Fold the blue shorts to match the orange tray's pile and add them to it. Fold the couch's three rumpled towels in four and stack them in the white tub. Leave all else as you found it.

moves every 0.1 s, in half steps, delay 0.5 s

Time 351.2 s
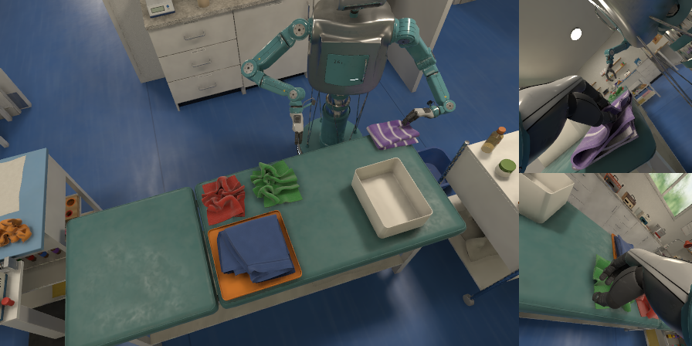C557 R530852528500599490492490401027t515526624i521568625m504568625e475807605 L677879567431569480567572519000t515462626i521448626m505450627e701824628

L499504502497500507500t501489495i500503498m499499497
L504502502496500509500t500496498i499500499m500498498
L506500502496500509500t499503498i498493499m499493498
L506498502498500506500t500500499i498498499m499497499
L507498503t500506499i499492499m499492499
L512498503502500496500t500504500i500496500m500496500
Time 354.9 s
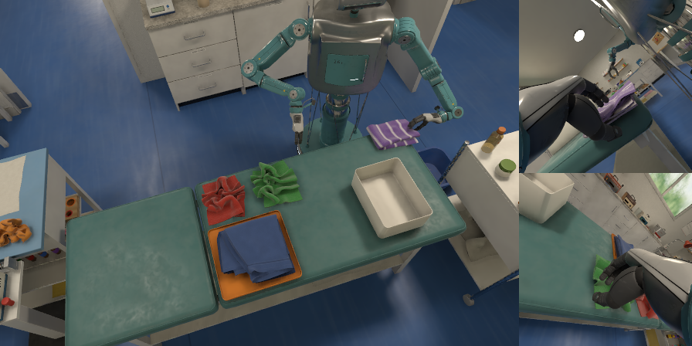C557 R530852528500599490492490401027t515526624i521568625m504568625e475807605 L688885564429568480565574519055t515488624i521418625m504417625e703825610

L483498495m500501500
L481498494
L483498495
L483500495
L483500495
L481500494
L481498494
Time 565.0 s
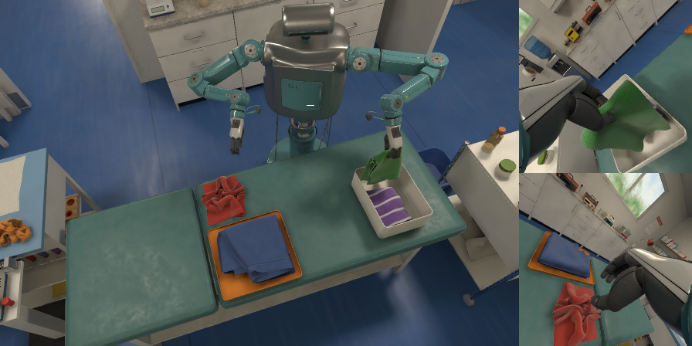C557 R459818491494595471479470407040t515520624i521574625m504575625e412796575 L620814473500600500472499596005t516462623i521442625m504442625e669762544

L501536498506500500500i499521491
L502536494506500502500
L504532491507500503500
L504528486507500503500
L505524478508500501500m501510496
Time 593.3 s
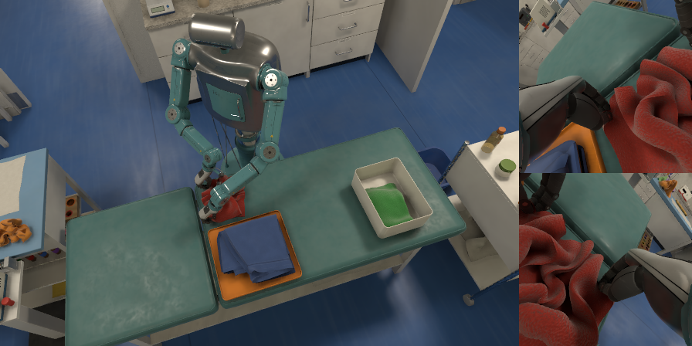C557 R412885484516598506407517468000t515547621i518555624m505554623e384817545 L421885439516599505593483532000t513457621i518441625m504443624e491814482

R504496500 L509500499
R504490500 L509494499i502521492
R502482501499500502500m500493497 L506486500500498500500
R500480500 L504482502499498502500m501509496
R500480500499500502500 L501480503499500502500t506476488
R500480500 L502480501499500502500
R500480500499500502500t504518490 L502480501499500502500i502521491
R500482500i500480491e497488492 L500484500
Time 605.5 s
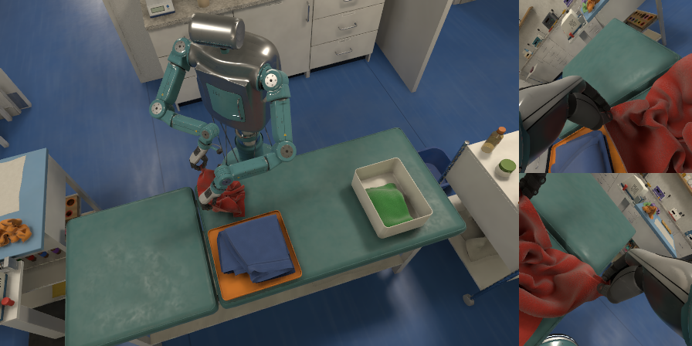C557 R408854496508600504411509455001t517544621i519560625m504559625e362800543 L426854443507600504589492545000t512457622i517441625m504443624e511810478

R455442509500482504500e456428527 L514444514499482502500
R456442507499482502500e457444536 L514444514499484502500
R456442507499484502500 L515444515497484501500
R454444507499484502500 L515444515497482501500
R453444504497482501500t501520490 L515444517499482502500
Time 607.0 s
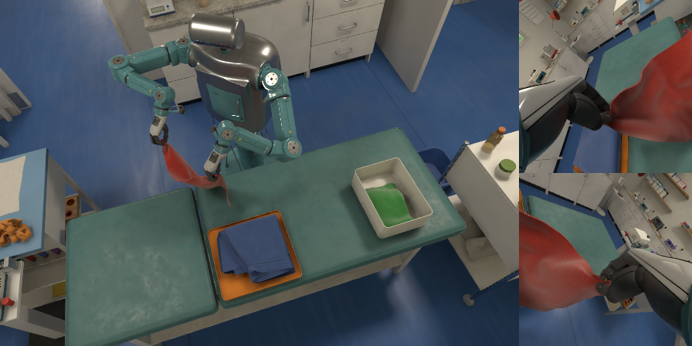C557 R371809502501600501442501419000t521543621i526559625m504558625e329759572 L437809455500600501558499581000t511457622i517442625m503443625e514797471

R498496499i501477490 Le501494498
Rt501522489m501491496
hold
hold
Ri503476490
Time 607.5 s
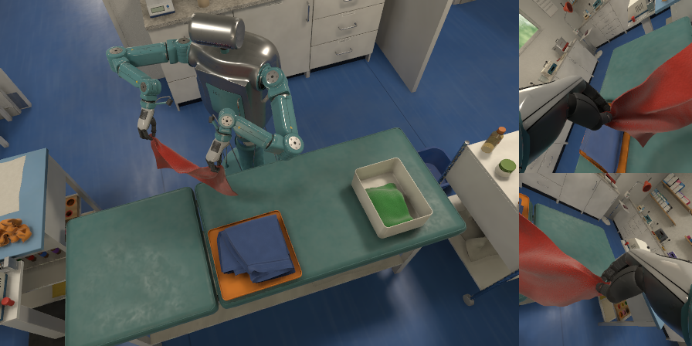C557 R363800503499600500450500413000t518544621i517560625m503556624e327757580 L440801458500600500550500587000t511457622i517442625m503443625e515789468

hold
B496501506
Rt501523488 B490502516
B483504527
B477506538
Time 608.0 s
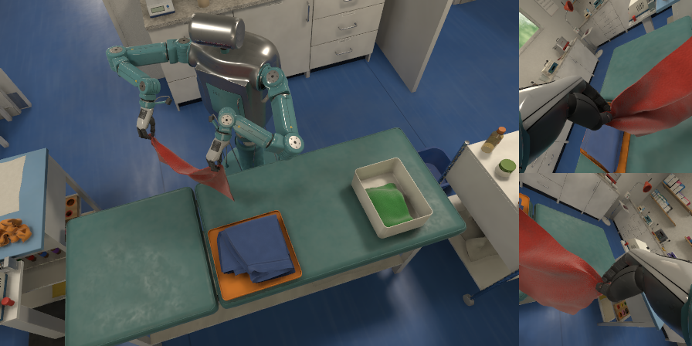C557 R363800503499600500450500413000t519544622i517560625m503556625e327756580 L440801458500600500550500587000t511457622i517442625m503443625e515788468

B471507548
B465508556
B460508564
B457509570
B454509574
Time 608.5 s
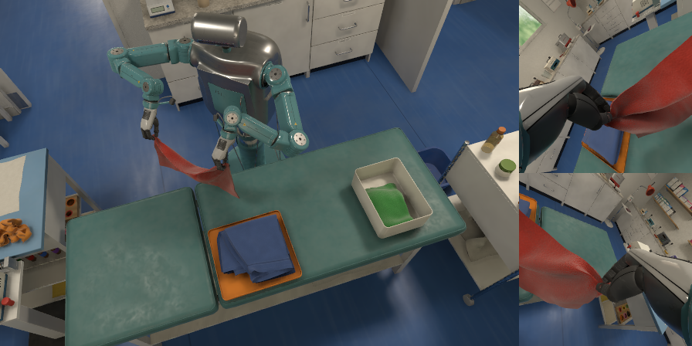C557 R372801501500600500455500411000t519544622i516560625m503555625e333757575 L451801461500600500545500590000t511457622i517442625m503443625e528788478

B453509576
Rm502492496 B452509577
B453509577
B454509574
R498500499 B457509570
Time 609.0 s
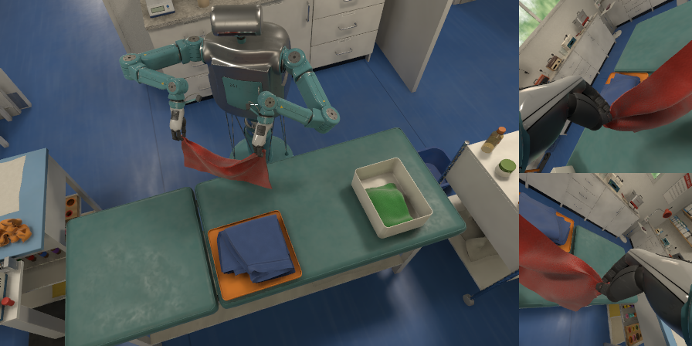C557 R408800499499600500478500403000t519544622i516560625m503555624e353756561 L494801479500600500522500598000t510457622i517442625m503443625e567788516

B460508565
B465507558
B470507549
Lm501510495 B476506539
B482504529
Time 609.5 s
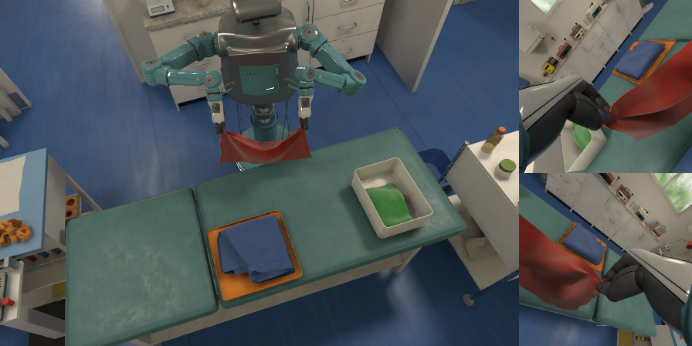C557 R450800509499600500507500400000t521544622i516559625m504554624e380756552 L539801515500600500493500600000t510457622i517442625m503443625e598788570

B489503518
R499502497501498498500
hold
R499500497
hold
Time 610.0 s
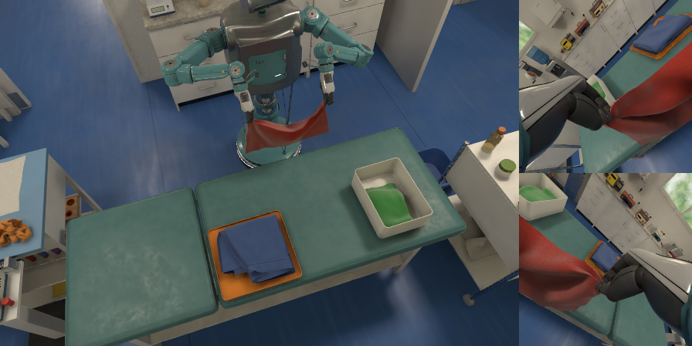C557 R476800522499600499526500403000t521545621i516559625m504554624e397756551 L562801545500600500474500597000t510458622i517443625m503443625e608788607

hold
hold
hold
hold
hold
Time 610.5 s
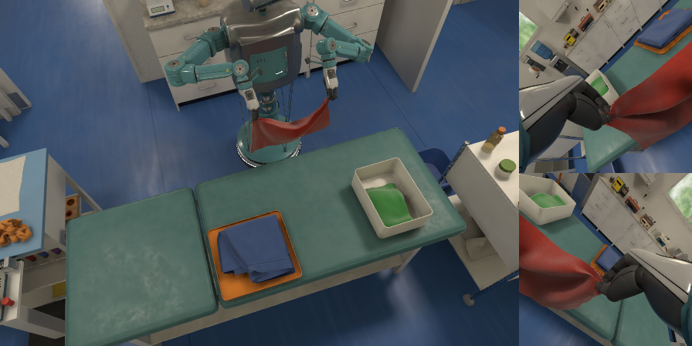C557 R479801523500600500528500404000t521545621i516559625m504554624e398757551 L564801548500600500472500596000t510458622i517443625m504443625e609788609

hold
hold
hold
hold
hold
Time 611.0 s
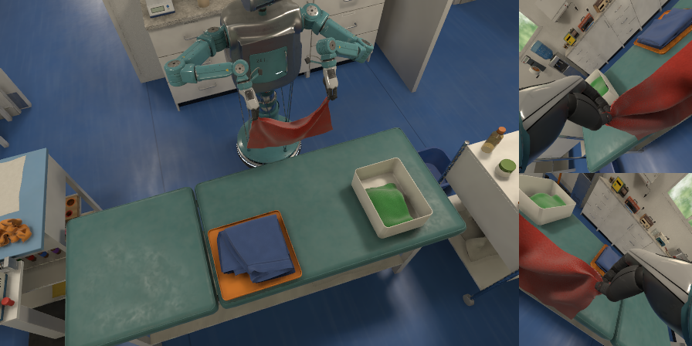C557 R479800523500600500528500404000t521545621i516559625m504554624e398757551 L564801548500600500472500596000t510458622i517443625m504443625e609788609

hold
hold
hold
hold
hold
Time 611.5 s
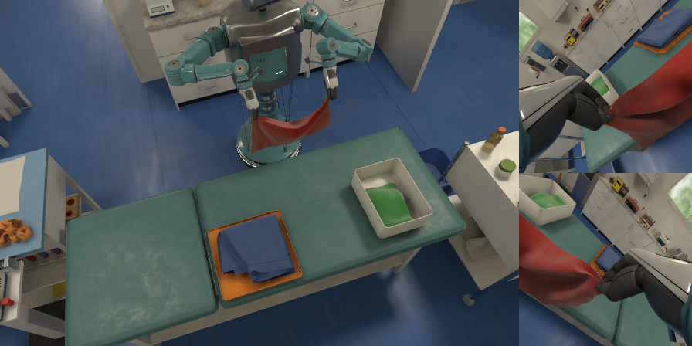C557 R479800523500600500528500404000t521545621i516559625m504554624e398757551 L564801548500600500472500596000t510458622i517443625m504443625e609788609

hold
hold
hold
hold
hold
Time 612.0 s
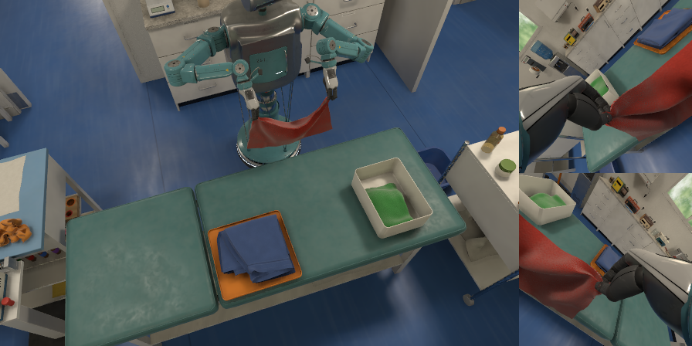C557 R479800523500600500528500404000t521545621i516559625m504554624e398757551 L564801548500600500472500596000t510458622i517443625m504443625e609788609

hold
hold
hold
hold
hold
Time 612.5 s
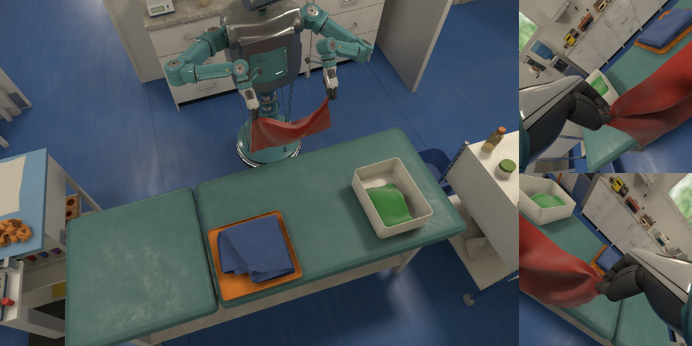C557 R479800523500600500528500404000t521545621i516559625m504554624e398757551 L564801548500600500472500596000t510458622i517443625m504443625e609788609

hold
hold
hold
hold
hold
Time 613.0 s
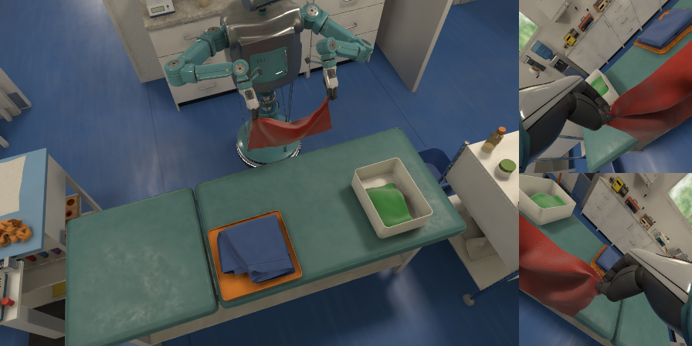C557 R479800523500600500528500404000t521545621i516559625m504554624e398757551 L564801548500600500472500596000t510458622i517443625m504443625e609788609

hold
hold
hold
hold
hold
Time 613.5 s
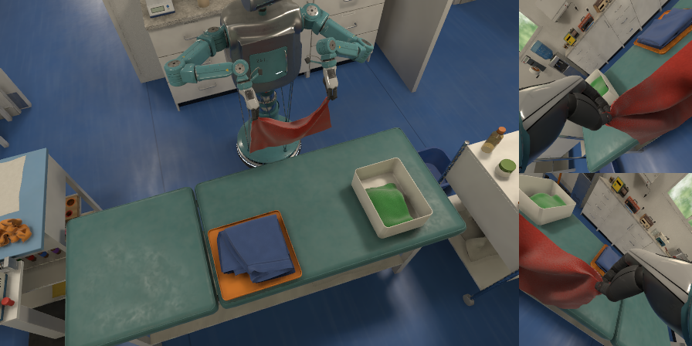C557 R479800523500600500528500404000t521545621i516559625m504554624e398757551 L564801548500600500472500596000t510458622i517443625m504443625e609788609

hold
hold
hold
hold
hold
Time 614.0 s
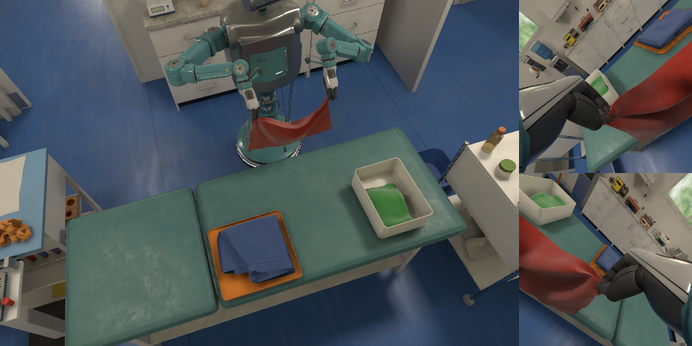C557 R479800523500600500528500404000t521545621i516559625m504554624e398757551 L564801548500600500472500596000t510458622i517443625m504443625e609788609

hold
hold
hold
hold
R496508500 L504506502
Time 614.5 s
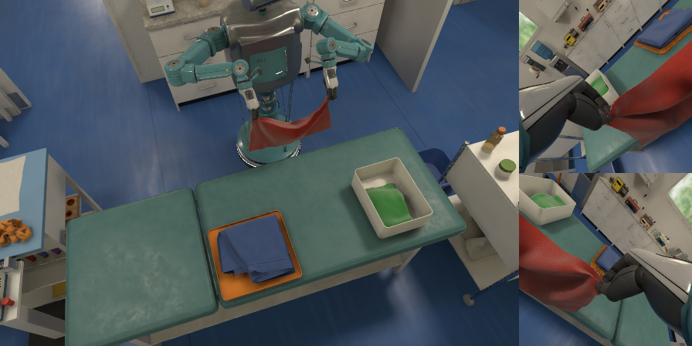C557 R479800523500600500528500404000t521545621i516559625m504554624e398757551 L564801548500600500472500596000t510458622i517443625m504443625e609788609

R491516501 L507514505e513494516
R487528501 L510524508e520490526
R487536501 L511530509e519498527
R485540500 L511534509
R487540501500502500500 L510534506
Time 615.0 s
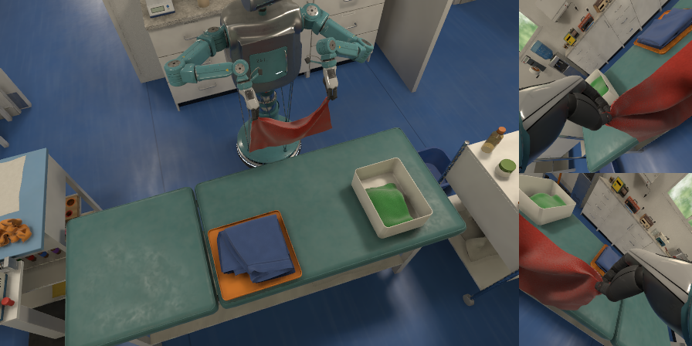C557 R479800523500600500528500404000t521545621i516559625m504554624e398757551 L564801548500600500472500596000t510458622i517443625m504443625e609789609

R488540502 L510534508
R490540502 L508536508
R490542502 L508538508
R492540503 L504536506
R495536502 L505532504
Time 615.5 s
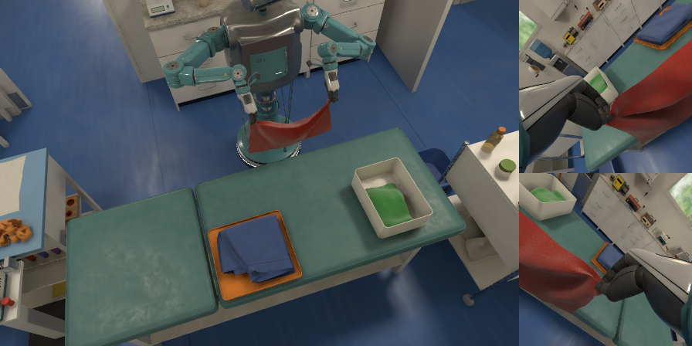C557 R475808523500600500528500404000t521545621i516559625m504554624e395761553 L566807550500600500472500596000t510458622i517443625m504443625e613788615

R495532502 L503528503
R497524501 L501522503
R499518502 L499516502
hold
hold
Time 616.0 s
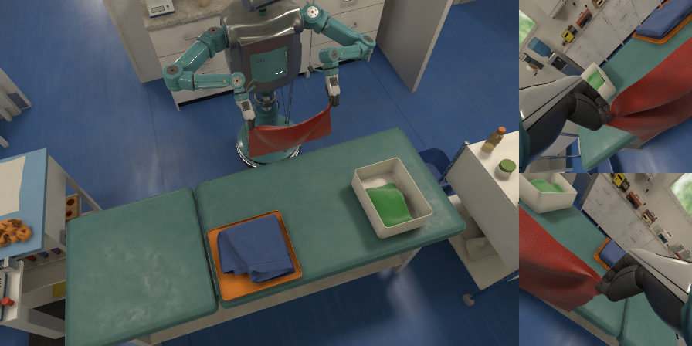C557 R473820524500600500528500404000t521545621i516559625m504554624e392767554 L568817552500600500472500596000t510458622i517443625m504443625e614793621

L500500500
hold
hold
hold
hold
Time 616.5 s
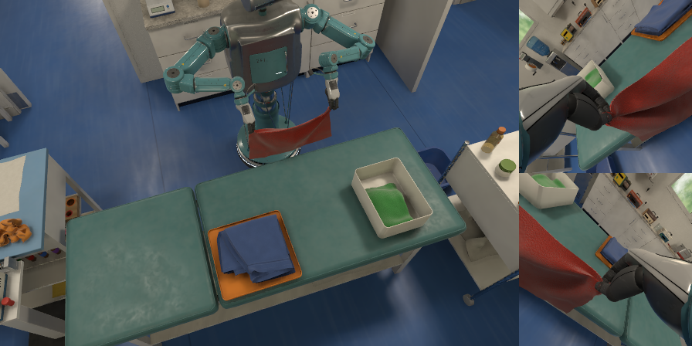C557 R472824524500600500528500404000t521545621i516559625m504554624e392769554 L569822552500600500472500596000t510458622i517443625m504443625e614794623

hold
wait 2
R498510499e497496501 L502510501
R496520500 L502520501
R494532498 L504532500
R493540497 L504542500
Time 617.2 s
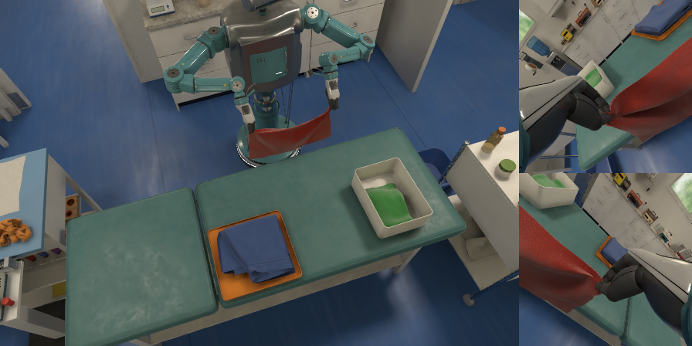C557 R472824524500600500528500404000t521545621i516559625m504554624e392769554 L569822552500600500472500596000t510458622i517443625m504443625e615794623

R495540496 L505542498
R498536495 L505538498
R499530491 L507532494
R500528489 L508530492498500499500
R503524482 L509524484
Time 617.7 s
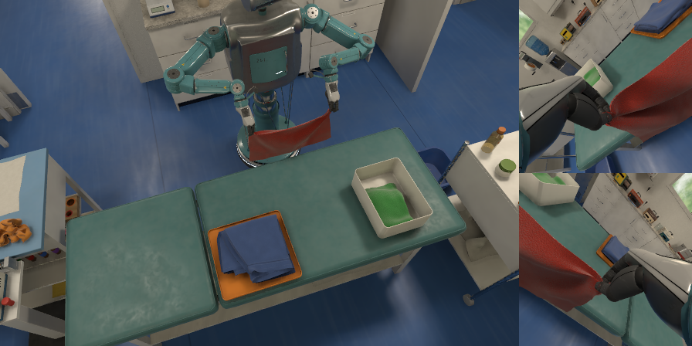C557 R471831524500600500528500404000t521545621i516559625m504554624e392771555 L569828552500600500472500596000t510458622i517443625m504443625e614796625

R506520474498500499500 L510522476498500499500
R510518465496500498500 L510518465496500500500
R512518462 L510518461
R513516460496500500500e518500488 L511518457496500498500
R513514460 L512516455
